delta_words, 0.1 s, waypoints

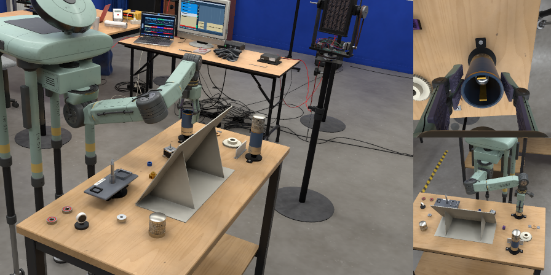R -16 787 1931, 0 100 0, -87 0 50, 60. Base. Camera 1752, 3 41 91, 100 -8 0

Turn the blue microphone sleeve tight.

R up 1 near 1 ccw 27 B500500500
